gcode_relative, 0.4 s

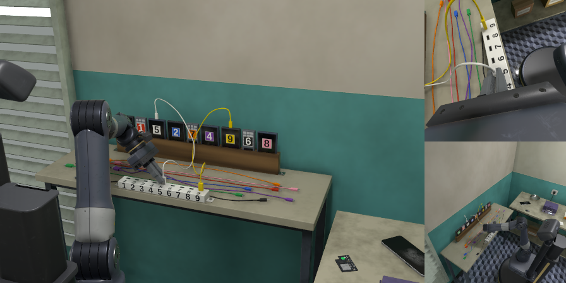R 465 -5 897, -2 -64 -77, -100 2 0, 7. Base. Camera -868 -686 1639, 87 32 -38, 34 -94 -2

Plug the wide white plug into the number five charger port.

G91 G1 X0.0 Y-0.1 Z0.5 A0.0 B-0.1 C-0.4 S17.3
